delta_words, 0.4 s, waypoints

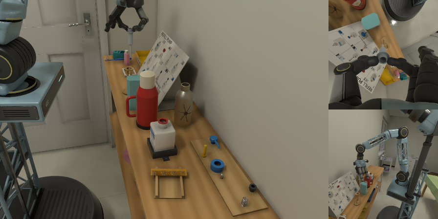R -140 366 1248, -3 100 1, -96 -3 28, 19, tips 0 -23 158, 30 101 174, 0 19 160, -30 101 174. Base. Camera 714, 2 53 85, 100 -4 0

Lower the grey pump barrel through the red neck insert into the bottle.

R right 52 up 53 near 138 cw 3 close 14t500503499i500500500m500496498r500500500 B500500500
